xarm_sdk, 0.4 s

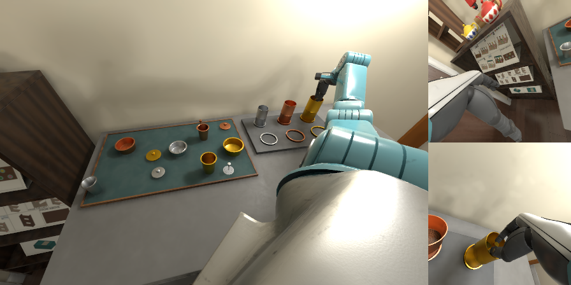R 183 -885 932, 1 -3 -100, 37 -93 3, 4, tips 15 35 124, 16 62 125, 7 45 62. L 516 257 1015, 0 0 -100, -100 0 0, 96, tips 15 12 123, 21 -106 124, 4 -106 125. Base. Head -52 45. Camera 133 -64 1328, 44 -55 -71, -79 -62 0
right.set_servo_cartesian([182.9, -884.5, 932.2, 178.2, 0.1, 21.9])
right.set_gripper_position(32)
right.move_thumb(15.4, 34.8, 124.2)
right.move_index(15.9, 61.5, 125.3)
right.move_middle(6.5, 45.4, 62.4)
left.set_servo_cartesian([516.0, 257.0, 1014.7, 180.0, 0.0, -90.0])
left.set_gripper_position(850)
left.move_thumb(15.2, 12.0, 123.1)
left.move_index(21.2, -105.7, 124.2)
left.move_middle(4.1, -106.2, 125.3)
base.move(0.0, 0.0, 0.0)
head.move(-51.8, 45.1)

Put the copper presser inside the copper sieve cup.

right.set_servo_cartesian([182.9, -884.5, 952.4, 178.2, 0.1, 21.9])
right.set_gripper_position(44)
right.move_thumb(15.4, 32.7, 124.2)
right.move_index(15.8, 61.0, 125.2)
right.move_middle(6.5, 45.4, 64.4)
left.set_servo_cartesian([516.0, 257.0, 1014.8, 180.0, -0.1, -90.0])
head.move(-51.7, 45.1)
